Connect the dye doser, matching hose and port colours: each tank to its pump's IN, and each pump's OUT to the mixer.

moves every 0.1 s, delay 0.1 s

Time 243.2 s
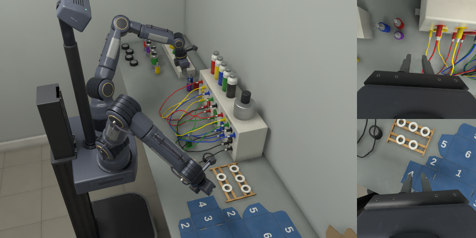C540 R530787479533588533571500430024e455683477 L509782684517599505529500404034e424700670

L514519544
L513525538
L509526526
L505524514
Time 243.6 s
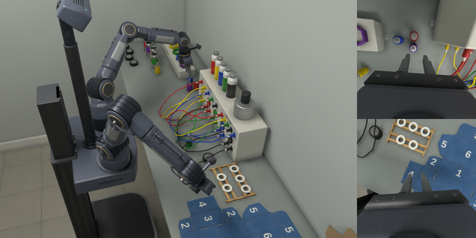C540 R530787479533588533571500430024e455683477 L514792701516599505529500404034e431712677

L502515505
L500507500
hold
L499499499
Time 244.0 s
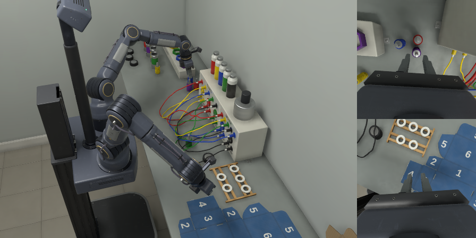C540 R530787479533588533571500430024e455683477 L515798704516599505529500404034e434717678

hold
hold
hold
L499499498
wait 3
